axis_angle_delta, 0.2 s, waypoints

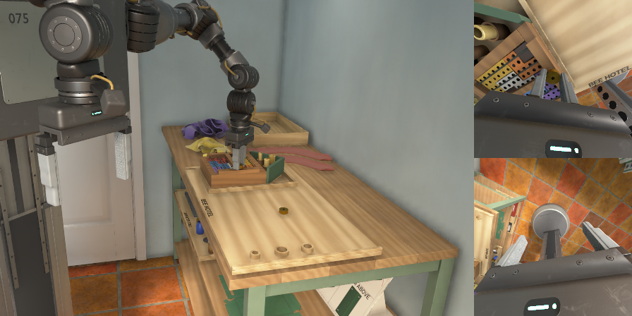R 366 -122 348, 0 0 -100, 0 -100 0, 110. L 128 640 104, 0 0 -100, 7 -100 0, 26. Base. Camera 858 -491 593, -52 79 -33, 83 56 3

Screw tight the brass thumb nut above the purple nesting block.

right position: 0.0 0.0 -0.1
left position: 0.1 0.0 0.0; rotation: 0.00 0.00 -1.00 54.8; gripper: 1.9
base: 0.0 0.0 0.0
